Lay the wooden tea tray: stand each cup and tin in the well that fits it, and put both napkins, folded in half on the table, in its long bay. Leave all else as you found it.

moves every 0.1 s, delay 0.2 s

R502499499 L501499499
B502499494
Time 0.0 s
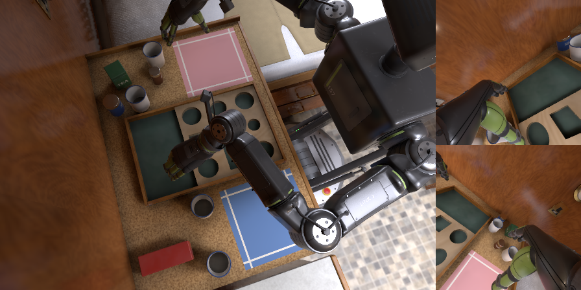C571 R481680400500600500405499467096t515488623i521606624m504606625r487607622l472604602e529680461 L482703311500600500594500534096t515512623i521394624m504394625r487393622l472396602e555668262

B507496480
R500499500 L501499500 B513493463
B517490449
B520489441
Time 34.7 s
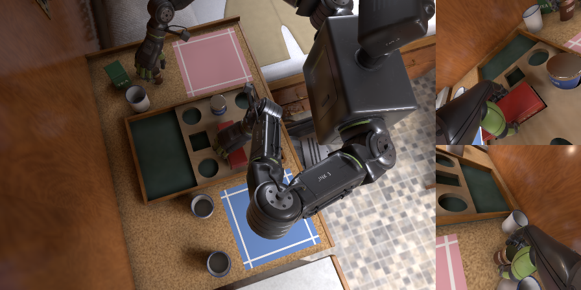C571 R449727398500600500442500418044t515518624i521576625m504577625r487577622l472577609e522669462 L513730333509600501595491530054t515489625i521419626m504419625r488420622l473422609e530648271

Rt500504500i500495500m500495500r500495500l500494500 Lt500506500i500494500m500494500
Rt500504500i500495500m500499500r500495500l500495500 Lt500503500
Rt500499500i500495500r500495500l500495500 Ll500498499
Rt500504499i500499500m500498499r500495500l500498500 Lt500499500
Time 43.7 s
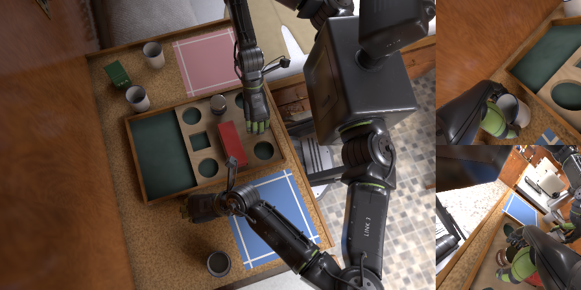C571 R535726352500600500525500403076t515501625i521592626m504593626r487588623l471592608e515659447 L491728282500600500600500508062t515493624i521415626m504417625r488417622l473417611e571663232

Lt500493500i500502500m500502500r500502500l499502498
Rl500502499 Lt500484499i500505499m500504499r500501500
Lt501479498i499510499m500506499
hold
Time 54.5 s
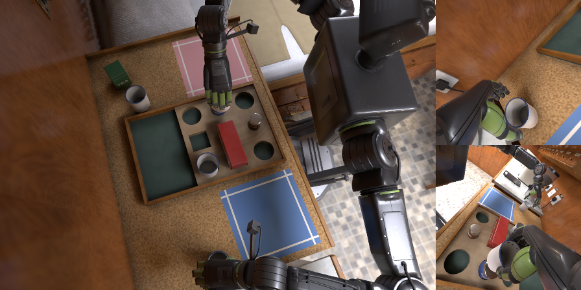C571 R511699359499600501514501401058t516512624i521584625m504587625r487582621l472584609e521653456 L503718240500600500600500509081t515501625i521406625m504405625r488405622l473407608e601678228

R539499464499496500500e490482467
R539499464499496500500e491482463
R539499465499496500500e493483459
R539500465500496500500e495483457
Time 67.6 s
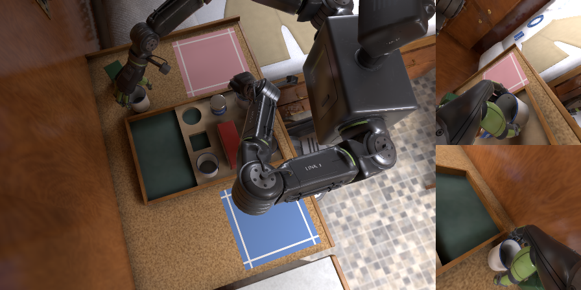C571 R435724373500600500429500430082t515498625i521595625m504595626r487595621l472594607e510664437 L526727375500600500542500409059t515491624i522417625m504417625r488423622l472410609e523652282

Rt500503500i500495500m500496500r500494500l500492502 Lt501485499i499509499m500505499
Rl500489502 Lt500494500i500504500m500502500
Rt500503500i500495500m500495500r500494500 Lt500501500i500499500m500499500r500499500l500499500
Rt500503500i500495500m500495500r500494500l500494500 Lt500503500i500497500m500497500r500497500l500497499
Rt500503500i500495500m500495500r500494500l500495500 Lt500504500i500495500m500495500r500494500l500495498
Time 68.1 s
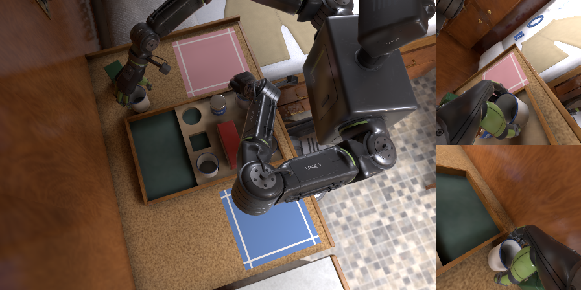C571 R435724373500600500429500430074t515501625i521590625m504591626r487589621l472584609e510664437 L526727375500600500542500409061t515492624i522417625m503416626r488423622l472410609e523652282

Rt500503500i500495500m500500499r500494500l500495500 Lt500509500i500489500m500490500r500484500l500493497
Rt500503500i500495500m500502500r500495500l500495500 Lt500507500i500492500l500497499
Rt500503500i500495500r500495500l500495500 Lt500504500m501495500
Rt500503499i500501500r500495500l500495500 Li499500500
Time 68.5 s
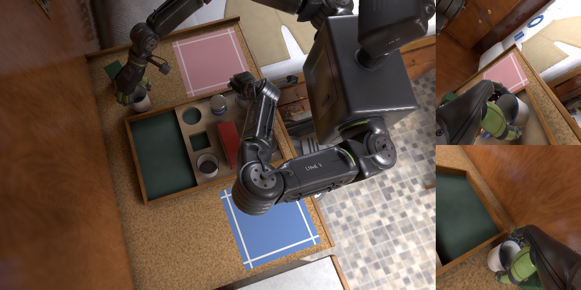C571 R435724373500600500429500430067t515505625i521584625m504589625r487582621l472577609e510664437 L526726375500600500542500409078t515500624i522407626m503407626r488408622l473405607e523652282

Rt500503500i500502500r500495500l500495500
Rt500504500r501500500l500495500 Lt500499500
Ri500497500m500499500r500503500l500511500
Rt500511500i499493500m500497500
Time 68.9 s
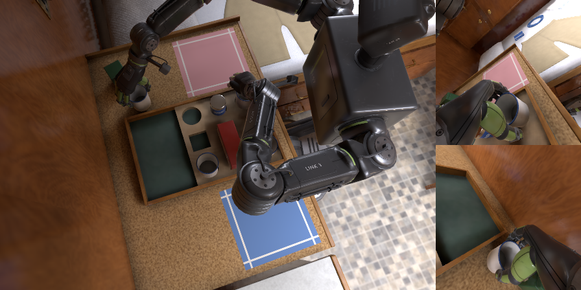C571 R435724373500600500429500430065t516507625i521585625m504591626r487579621l472571609e510664437 L526726375500600500542500409080t515501624i521406626m504406626r488406622l472405607e523652282

Rt500518498i499489499m500495499r500501500
Rt501518498r500498500
Rt501519498i500486499m500495500l500498500
Ri500485499m500494500r501497500l500497500 L501498499
Rr501497500 L501489499
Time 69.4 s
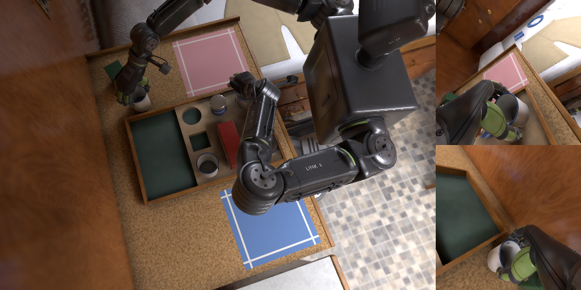C571 R435724373500600500429500430058t516512624i521583625m504587625r487581621l472583609e510664437 L526726375500600500542500409079t515500624i521406626m504406626r488406622l472405607e523652282

R502498500t501519497m500496499 L502477499
R502497500r500497500 L501462498
L500453494500499500500
L497457480500495500500
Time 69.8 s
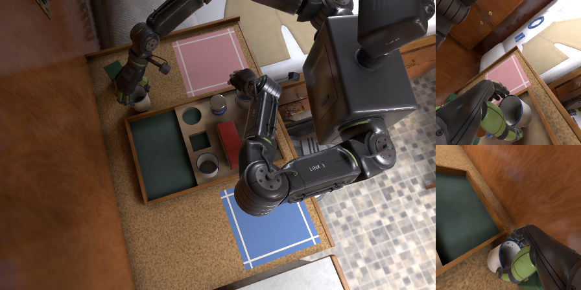C571 R435724373500600500429500430058t516511624i522582626m504586625r487581622l472580609e511663437 L526717374500600500542500409079t515500624i521407626m504406626r488406622l472405607e526645280

R501497499 L494468463500491500500e528485461
R501488498 L492482450500488500500e532496452
R502477498 L492494445500487500500e533507450
R513469496 L493500443500487500500e536513452
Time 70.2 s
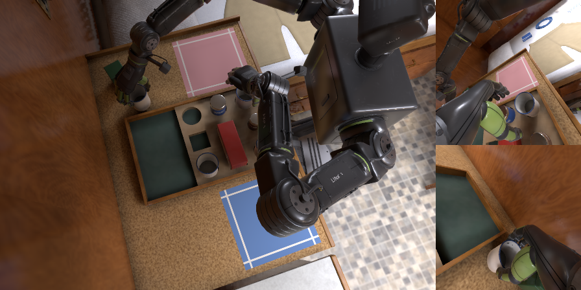C571 R435722373500600500429500430058t516511624i522582626m504586625r487581622l472580609e511663437 L524703361500600500552500415079t515500624i521407626m504406626r488406622l472405607e539638265

R525467493 L494500443499486500500
R540477490 L497499444499486500500
R550491487e514475516 L499499444499486500500
R554499486e513476512 L500500444499486500500
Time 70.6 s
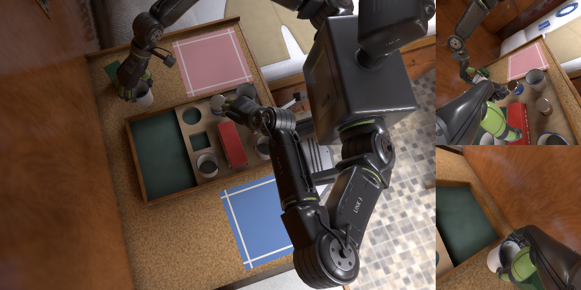C571 R445710370499600500429500430058t516511624i522582626m504586625r487581622l472580609e514653442 L521703336500600501569501427079t515500624i521407626m504406626r488406622l472405607e556645244

R554500485e512477507 L501500443499486500500
R553503485 L502500443499486500500
R550506487 L503499443499486499500
R539506490 L505499444499486500500
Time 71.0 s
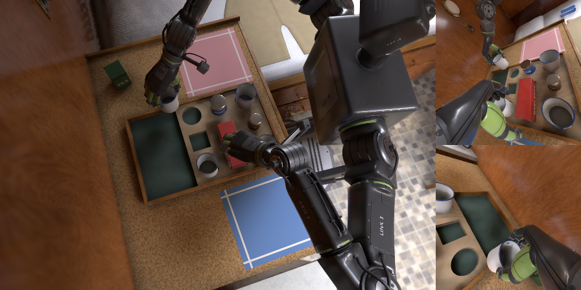C571 R469711363499600500429500429058t516511624i522582626m504586625r487581622l472580609e520643446 L522703311500600501582501443079t515500624i521407626m504406626r488406622l472405607e580659230

R527506493 L507499444499486500500
R515503497 L509499444498486500500
R506500500 L511499445498486500500e540536505
L512499447499487500500e535535508
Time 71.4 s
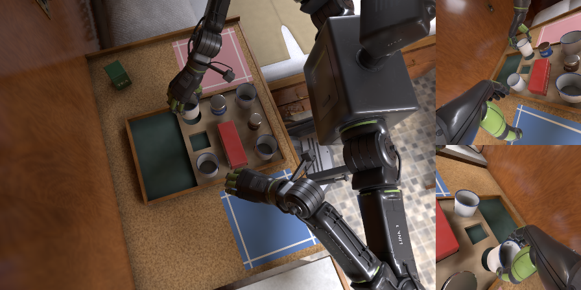C571 R481714360500600500429500429058t516511624i522582626m504586625r487580622l472580609e521640446 L526703286500600501592501461079t515500624i521407626m504406626r488406622l472405607e602677228

R501499501e501497497 L512498449499487499500e529531509
L511499458499489499500
L508499470499492500500
L504498484
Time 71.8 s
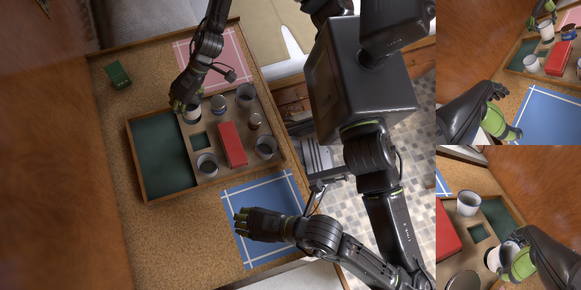C571 R481714360500600500429500429058t516511624i522582626m504586625r487580622l472580609e522639446 L531704266500600502598500479079t515500624i521407626m504406626r488406622l472405607e615690231

L502498495
hold
L500499501
hold
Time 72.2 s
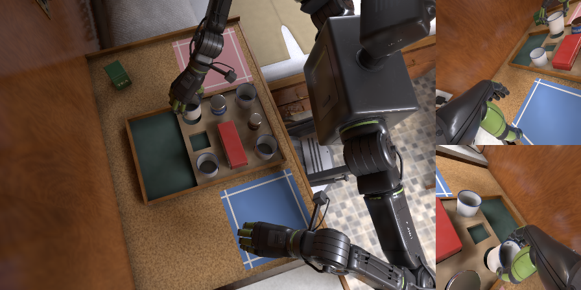C571 R481714360500600500429500429058t516511624i522582626m504586625r487580622l472580609e522639446 L532704261500600501598500482079t515500624i521407626m504406626r488406622l472405607e617692232

hold
L501498502
R501499502 L501498503
hold
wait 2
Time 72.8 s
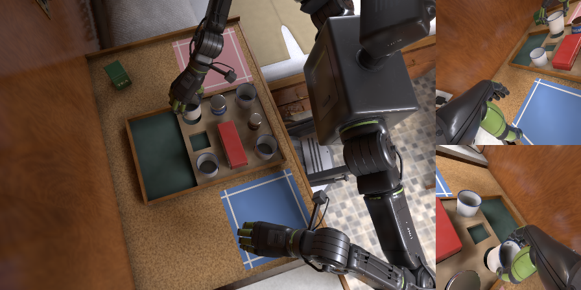C571 R481714360500600500429500429058t516511624i522582626m504586625r487580622l472580609e522639446 L532703262500600501598500482079t515500624i521407626m504406626r488406622l472405607e617691232

R500499500
R500501499
R500503498
R500503497
R501503497
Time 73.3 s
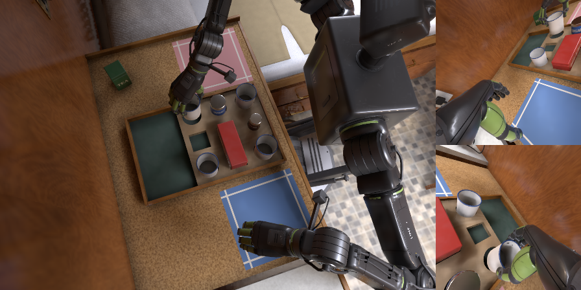C571 R481714359500600500429500429058t516511624i522582626m504586625r487580622l472580609e521640445 L532703262500600501598500482079t515500624i521407626m504406626r488406622l472405607e617691232

R501504498
R501504500
R500504502
R501504502
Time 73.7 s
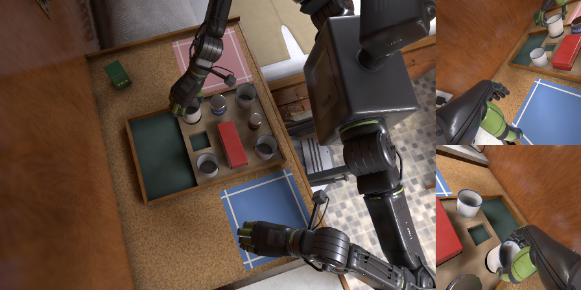C571 R481717358500600500429500429058t516511624i522582626m504586625r487580622l472580609e520641444 L532703262500600501598500482079t515500624i521407626m504406626r488406622l472405607e617691232

R501504501500501501500
R501504501
R501504501500500500500
R501504501
